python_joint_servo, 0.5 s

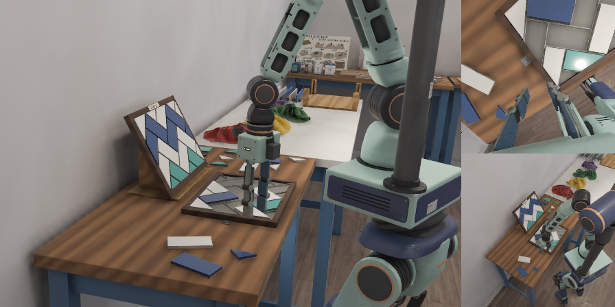R joints -49 19 1 138 -1 23 44, 240 243 66, 0 0 -100, 11 -99 0, 47. Torso joints 399. Base. Camera -536 1175 554, 65 -70 -29, -72 -69 4
arm.servo_j([-0.851, 0.332, 0.011, 2.400, -0.019, 0.408, 0.767])
arm.gripper.move(0.047)
torso.move(0.399)
base.move(0.000, 0.000, 0.000)

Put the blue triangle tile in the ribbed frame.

arm.servo_j([-1.121, 0.464, 0.095, 2.206, -0.083, 0.476, 0.899])
